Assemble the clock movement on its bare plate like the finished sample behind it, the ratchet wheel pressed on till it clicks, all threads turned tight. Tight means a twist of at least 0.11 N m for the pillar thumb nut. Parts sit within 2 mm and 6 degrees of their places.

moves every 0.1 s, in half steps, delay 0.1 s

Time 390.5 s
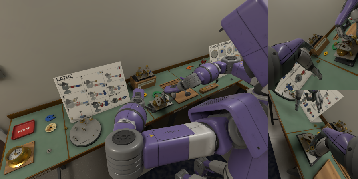C541 R561657402501600501407501536015t513532624i524562625m505561625r489543555e650601426 L513646394498589545492545411096t515512623i524395624m506394625r490460566e500581285

R500500504498410500500i500501500r500499503
R501498506498418500500t501499500r500499505
R498498504498422500500r500499505
R498498504498420502500m501501500r500499505
R496498502498418500500i500501500r500499505e471556489
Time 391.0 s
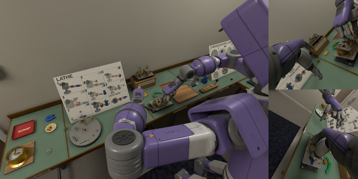C541 R561657402501600500409501459020t514529624i524564625m505563625r490542560e653592427 L513646394498589545492545411096t515512623i524395624m506394625r490460566e500581285

R498500500500414500500t501499500r500499504
R500502500500402500500
R498500500500392500500m500501501r500499502
R498500498500386500500
R498500498500386500500e388484458
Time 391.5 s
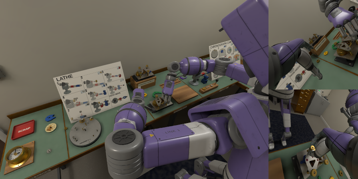C541 R560657403500600500475500403022t515528624i524565625m506565625r490540565e638602423 L513646394498589545492545411096t515512623i524395624m506394625r490460566e500581285

R498500500502388500500
R498500502502392500500e401476447
R498498500502426498500
hold
hold
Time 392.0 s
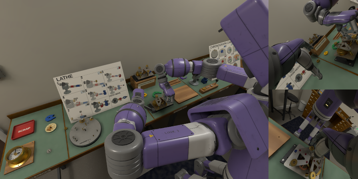C541 R560656402500600499555499416022t515529624i524565625m506565626r490540566e614599411 L513646394498589545492545411096t515512623i524395624m506394625r490460566e500581285

R502502504502500500500
hold
Rt500502500m500497499
Rt500505500i500497500m500494499
Rm500495500
